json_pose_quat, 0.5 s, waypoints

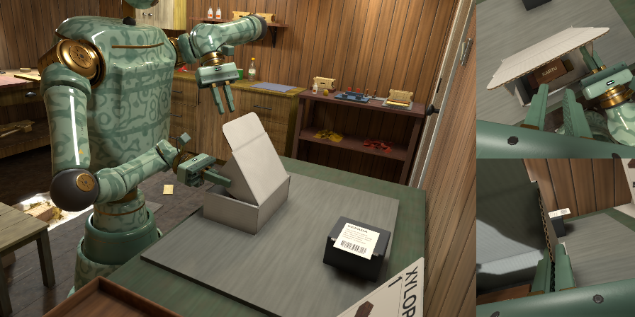R 463 -154 132, 98 -16 -9, -16 -99 -2, 2. L 397 -23 286, 46 -26 -85, -70 -70 -16, 20. Base. Camera 744 -919 519, -30 88 -37, 94 34 7
{"right": {"position": [0.463, -0.154, 0.132], "rotation": [0.048, 0.736, -0.067, 0.672], "gripper": 0.002}, "left": {"position": [0.397, -0.023, 0.286], "rotation": [0.029, 0.880, -0.388, 0.271], "gripper": 0.020}, "base": [0.000, 0.000, 0.000]}

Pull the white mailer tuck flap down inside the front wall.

{"right": {"position": [0.463, -0.154, 0.131], "rotation": [0.050, 0.737, -0.068, 0.671], "gripper": 0.004}, "left": {"position": [0.437, -0.064, 0.324], "rotation": [0.070, 0.806, -0.550, 0.206]}, "base": [0.000, 0.000, 0.001]}
